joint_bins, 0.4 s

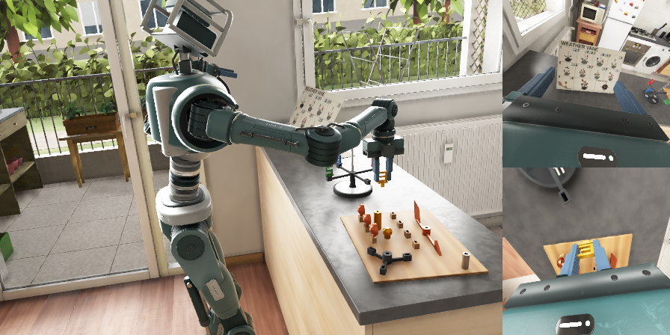R joints 74 35 -70 74 -106 96 -48, 560 -236 111, 0 0 -100, 99 -12 0, 26. L joints -41 44 96 118 104 -73 159, 275 554 371, 95 -7 -29, -7 -100 0, 110. Torso joints 483. Base. Camera -75 -1347 612, 19 92 -33, 97 -23 -9

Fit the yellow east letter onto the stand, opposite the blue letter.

133 123 124 128 131 128 77 1 128 128 128 128 128 128 128 255 128 128 128 128
